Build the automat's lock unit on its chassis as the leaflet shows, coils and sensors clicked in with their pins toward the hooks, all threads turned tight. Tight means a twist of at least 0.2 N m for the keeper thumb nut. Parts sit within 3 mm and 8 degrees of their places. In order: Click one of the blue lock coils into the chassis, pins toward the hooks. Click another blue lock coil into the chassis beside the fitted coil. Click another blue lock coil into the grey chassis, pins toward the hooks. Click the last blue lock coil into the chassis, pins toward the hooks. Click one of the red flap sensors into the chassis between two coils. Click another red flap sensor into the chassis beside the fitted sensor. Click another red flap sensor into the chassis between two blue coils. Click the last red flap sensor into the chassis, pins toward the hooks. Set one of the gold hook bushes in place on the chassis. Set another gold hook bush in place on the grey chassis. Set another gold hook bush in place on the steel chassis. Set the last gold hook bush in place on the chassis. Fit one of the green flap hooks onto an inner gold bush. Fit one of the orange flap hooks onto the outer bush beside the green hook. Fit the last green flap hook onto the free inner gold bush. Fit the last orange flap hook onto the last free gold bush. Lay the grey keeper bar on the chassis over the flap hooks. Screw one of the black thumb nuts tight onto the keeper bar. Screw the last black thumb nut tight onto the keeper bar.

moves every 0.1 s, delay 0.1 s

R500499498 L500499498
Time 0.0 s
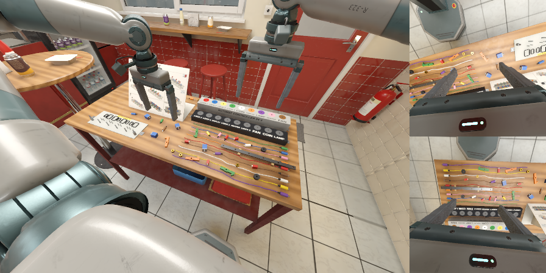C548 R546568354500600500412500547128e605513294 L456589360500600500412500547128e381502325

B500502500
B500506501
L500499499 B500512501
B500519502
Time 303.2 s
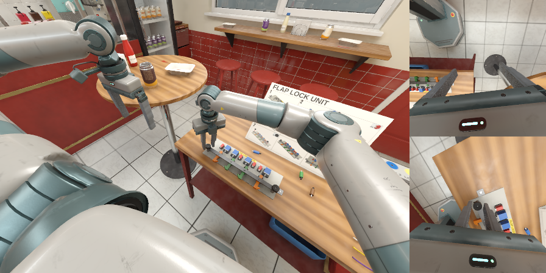C548 R505633353500600500583500555035e579563310 L437588347500600500412500547128e360528314

R500499499500423500500
R500499499500423500500
R501499498500423500500
R501499498500423500500
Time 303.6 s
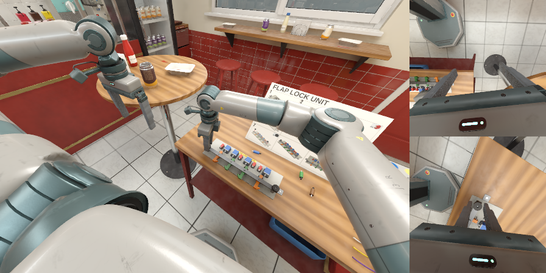C548 R505633353500600500504500600035e579561311 L437588347500600500412500547128e360528313

R501499499500423500500
R500499499500427501500
R500499499500447501500
R500499499500469500465
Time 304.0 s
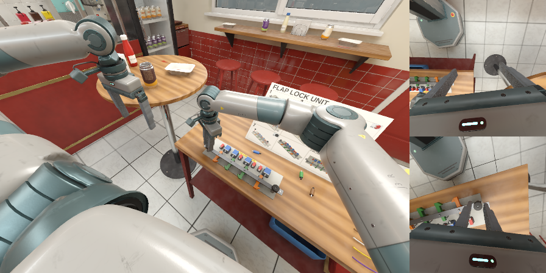C548 R505633353500600500437500578035e579559311 L437588347500600500412500547128e360528314

hold
hold
hold
hold
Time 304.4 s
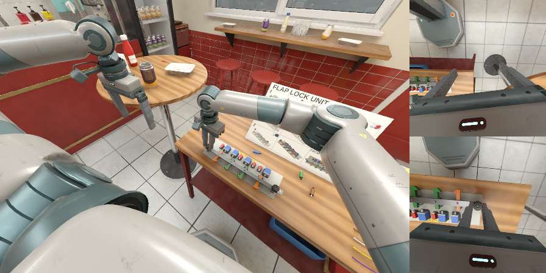C548 R505633353500600500424500566026e579559311 L437588347500600500412500547128e360528314

hold
R501499498500524500500
R501499498500548500500
R501499498500568500500
R501499498500575500500
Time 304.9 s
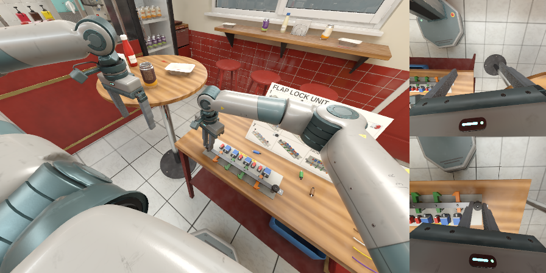C548 R505633353500600500446500584026e579560311 L437588347500600500412500547128e360528313

R501499498500577500500e497509500
R501499498500577500500
R501499498500577500500
R501499499500578500500
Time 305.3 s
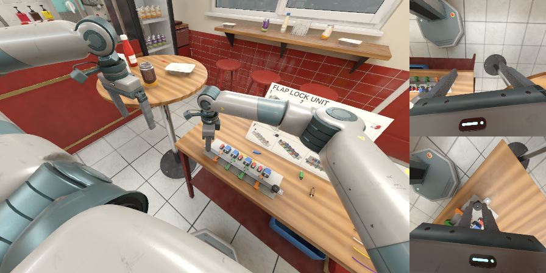C548 R505633353500600500526500597026e579562310 L437588347500600500412500547128e360529313

R501499499500578500500
R501499499500578500500
R501499499500578500500
R501499499500578500500
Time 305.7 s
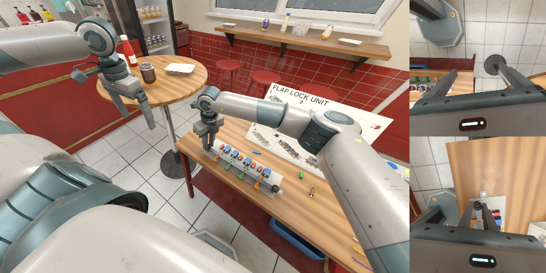C548 R505633353500600500594500535026e579564310 L438588347500600500412500547128e360529314

R501499499500578500500
R501499498500578500500
R501499498500578500500
R501499498500578500500
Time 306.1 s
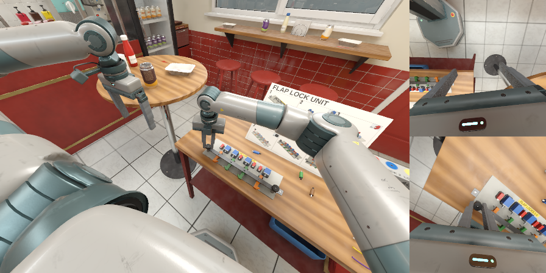C548 R505633353500600500593500462026e579566310 L438588347500600500412500547128e360529314

R501499498500578500500
R501499498500578500500
R501499498500498500500
hold
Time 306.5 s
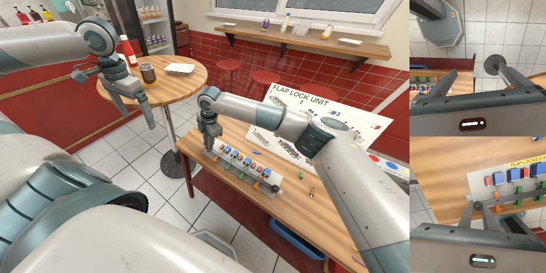C548 R505633353500600500534500406025e579569310 L438588347500600500412500547128e360529314

hold
hold
hold
R500499498500506500500
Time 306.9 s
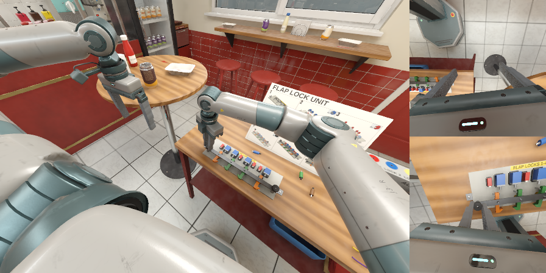C548 R505633353500600500561500421024e579567310 L437588347500600500412500547128e360529314

R500499498500517500500
R500499498500519500500
hold
hold
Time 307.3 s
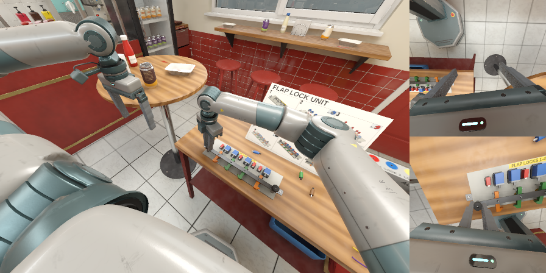C548 R505633353500600500549500413024e579568310 L437588347500600500412500547128e360529313

hold
hold
hold
R500499498500511500500
R500499498500520500500
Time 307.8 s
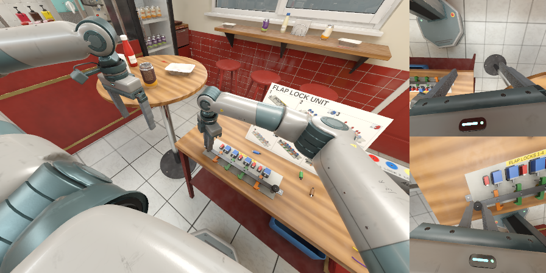C548 R505633353500600500547500412024e579568310 L437588347500600500412500547128e360529313

R500499498500520500500
hold
hold
hold
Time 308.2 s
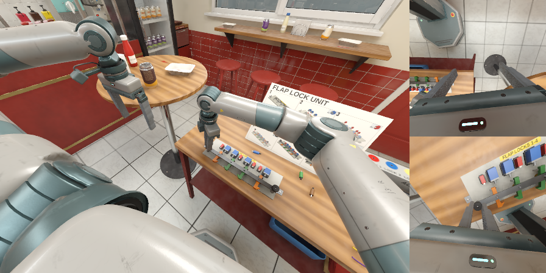C548 R505633353500600500531500405024e578568310 L437588347500600500412500547128e360529313

hold
hold
R500499498500512500500
R500499498500521500500
R500499498500521500500
